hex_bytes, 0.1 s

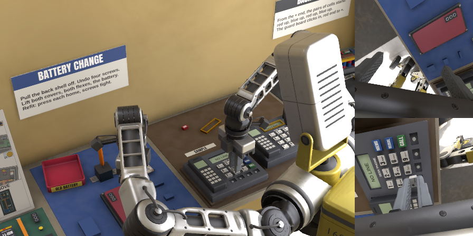R 153 1159 1304, 1 100 0, 55 0 -83, 13. L -128 1049 1115, 0 100 0, 23 0 97, 110. Base. Camera 1235, -1 60 80, 100 1 0

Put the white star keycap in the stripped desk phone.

7CD8278527FE7F183FFFF800800800800800800000800800800
